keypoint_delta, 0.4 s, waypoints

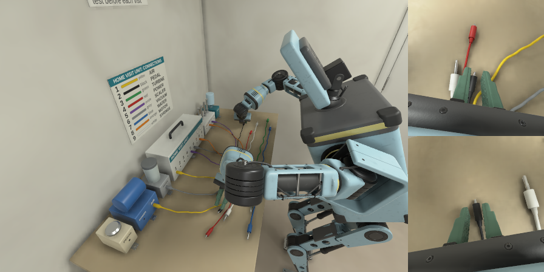R 230 701 1191, 22 76 61, 94 -1 -33, 22. L 8 683 491, -41 75 -51, -78 0 63, 18. Base. Camera 729, -5 56 83, 100 9 0

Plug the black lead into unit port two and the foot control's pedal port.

R501514500499500501499500501 L494528495501499499501499499 B500500500
